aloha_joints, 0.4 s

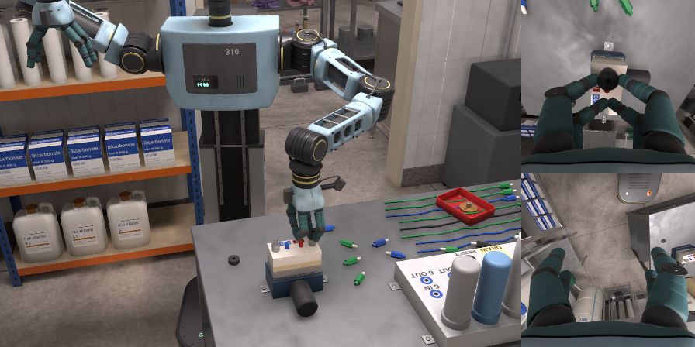R joints 167 58 -130 96 -51 115 123, 363 -331 489, 0 0 -100, 0 100 0, 112, tips 19 -66 131, 19 66 131, -19 66 131, -19 -66 131. L joints 77 39 -78 79 -101 91 58, 554 219 146, 1 0 -100, 94 34 1, 22, tips 18 19 130, 19 -19 131, -19 -6 126, -19 6 127. Torso joints 771. Base. Camera 1599 171 908, -86 -4 -50, -3 100 -2
[1.349, 0.683, -1.367, 1.382, -1.759, 1.596, 1.020, 0.19, 0.018, 0.019, 0.130, 0.019, -0.019, 0.131, -0.019, -0.006, 0.126, -0.019, 0.006, 0.127, 2.920, 1.014, -2.273, 1.681, -0.894, 2.016, 2.149, 1.00, 0.019, -0.066, 0.131, 0.019, 0.066, 0.131, -0.019, 0.066, 0.131, -0.019, -0.066, 0.131, 0.771, 0.000, 0.000, 0.000]

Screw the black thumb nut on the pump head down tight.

[1.360, 0.752, -1.398, 1.491, -1.731, 1.580, -0.001, 0.06, 0.018, 0.005, 0.125, 0.019, 0.004, 0.122, -0.019, 0.002, 0.123, -0.019, -0.002, 0.123, 2.920, 1.014, -2.273, 1.681, -0.894, 2.015, 2.150, 1.00, 0.019, -0.066, 0.131, 0.019, 0.066, 0.131, -0.019, 0.066, 0.131, -0.019, -0.066, 0.131, 0.771, 0.000, 0.000, 0.000]
